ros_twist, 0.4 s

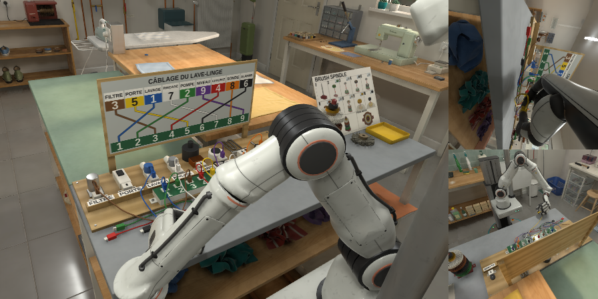R 410 241 45, 10 -89 -44, 99 7 8, 0, tips 22 52 154, 26 79 157, 9 64 89, -14 61 80, -32 60 73. Base. Camera -167 578 727, 70 -50 -51, -55 -83 6

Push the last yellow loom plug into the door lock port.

twist: {linear: {x: -0.001, y: 0.001, z: 0.000}, angular: {x: 0.00, y: 0.00, z: 0.00}}
gripper: {position: 0.000}
thumb: {thumb_x: 0.000, thumb_y: 0.000, thumb_z: 0.000}
index: {index_x: 0.000, index_y: 0.000, index_z: 0.000}
middle: {middle_x: 0.000, middle_y: 0.000, middle_z: 0.000}
ring: {ring_x: 0.000, ring_y: 0.000, ring_z: 0.000}
little: {little_x: 0.000, little_y: 0.000, little_z: 0.000}
cmd_vel: {linear: {x: 0.057, y: 0.062}, angular: {z: 0.000}}
